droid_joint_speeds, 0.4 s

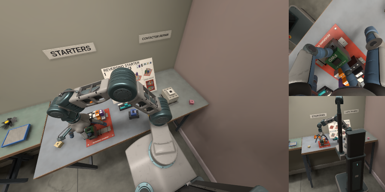R joints 17 -90 29 88 -1 63 74, 345 364 94, 0 0 -100, 100 -1 0, 33, tips 0 -26 156, 97 0 156, 0 26 156, -97 0 156. Torso joints 590. Base. Camera 10 132 696, 58 -25 -78, -40 -92 0

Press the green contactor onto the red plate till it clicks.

[0.00, 0.01, 0.02, 0.00, 0.00, -0.01, 0.00, 0.89, 0.000, 0.000, 0.000, 0.000, 0.000, 0.000, 0.000, 0.000, 0.000, 0.000, 0.000, 0.000, 0.000, 0.000, 0.000, 0.000]
